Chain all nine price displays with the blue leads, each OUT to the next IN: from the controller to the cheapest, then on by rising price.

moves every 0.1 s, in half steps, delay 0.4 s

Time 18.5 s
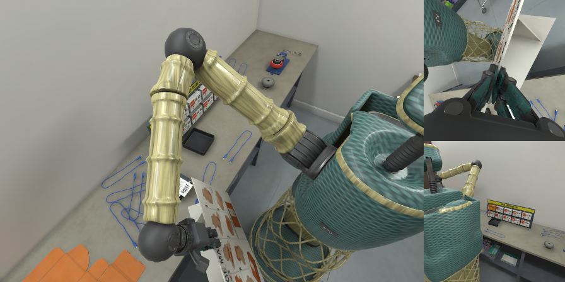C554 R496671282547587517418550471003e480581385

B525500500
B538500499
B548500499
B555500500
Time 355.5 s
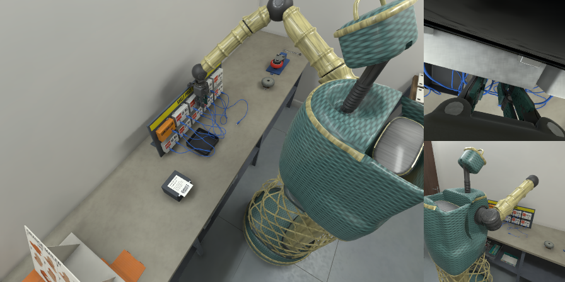C554 R479734497498600501555500583026e575606512

R506494495500500500509
R518484488e515486503
R534470480e529470504
R548456473500498500500e540456499
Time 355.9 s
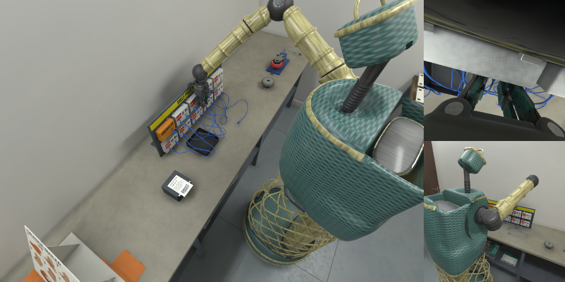C554 R479734497498600502555500583026e575606512

R570448466500492500500e559444500
R589446465500482500500e576444507
R601456476500466500500e588458521
R607472487498450499500e596478534
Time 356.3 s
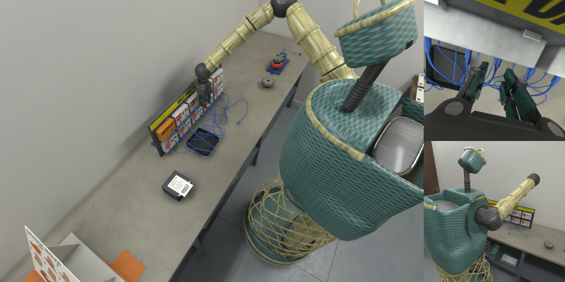C554 R484729494498600502555500584035e579602512

R606492502498440499500e596500544
R602508511498436499500e596514548
R595524518500434497500e587528550
R588538521501432498500e579540548
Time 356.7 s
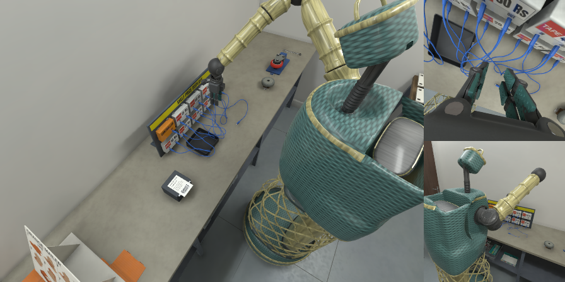C554 R504719488496600502538500592035e594591514

R577558520500432500500
R564572516498434499500
R548584512498438499500e518560537
R534594507500442500500e499564533
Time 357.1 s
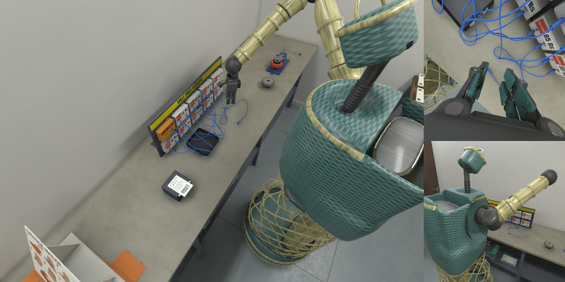C554 R525722490496600500491500600035e615592523

R519594504500450500500e480560525
R509586501500460500500e470554518
R503570500500476500500e468546511
R501554498500488500500e475532507
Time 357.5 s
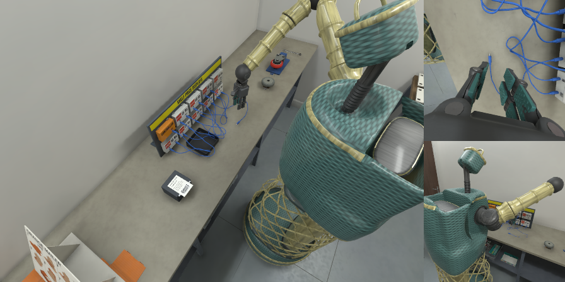C554 R537738493496600497446500584035e624604532

R501536498e482522505
R501522498
R498510499
hold
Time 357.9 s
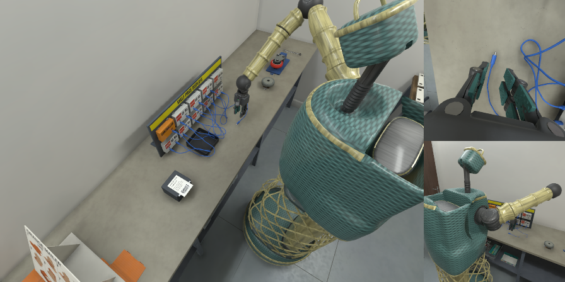C554 R539756494497600496427500568035e619616537

hold
hold
hold
R501506498500500500488
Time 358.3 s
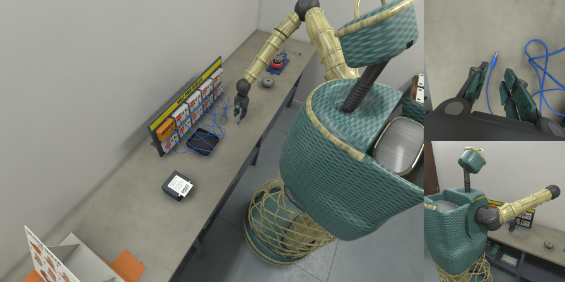C554 R539760494497600496426500567035e616619537

R503516495
R505528493
R505538493
R503540495e482528505
R502536497e487528505
